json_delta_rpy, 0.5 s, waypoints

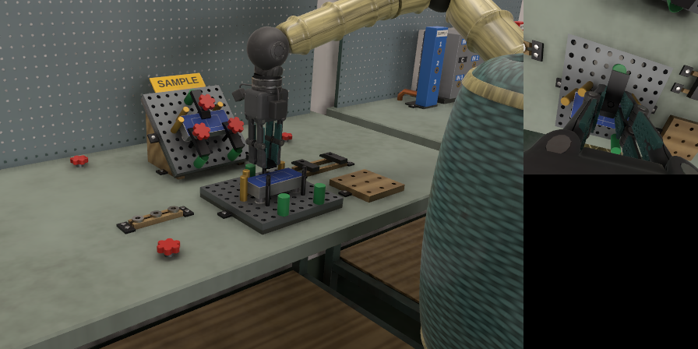R 597 80 102, -1 0 -100, -1 -100 0, 26. Base. Camera -259 804 489, 71 -60 -36, -63 -77 3

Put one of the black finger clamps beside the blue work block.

{"arm": {"position": {"x": -0.2, "y": -0.6, "z": -11.5}, "grip": 0.00}, "base": {"forward": 0.1, "left": 0.0, "turn_left": 0.0}}
